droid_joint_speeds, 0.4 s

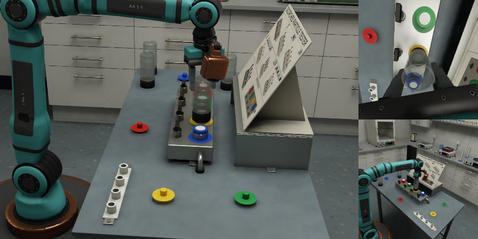R joints -25 -2 95 0 87 61, 584 239 180, 0 0 -100, 59 81 0, 57. Base. Camera 1331 -956 753, -51 74 -44, 81 58 2

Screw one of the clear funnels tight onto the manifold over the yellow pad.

[0.00, 0.00, 0.00, 0.00, 0.00, 2.08, 0.58, 0.000, 0.000, 0.000]
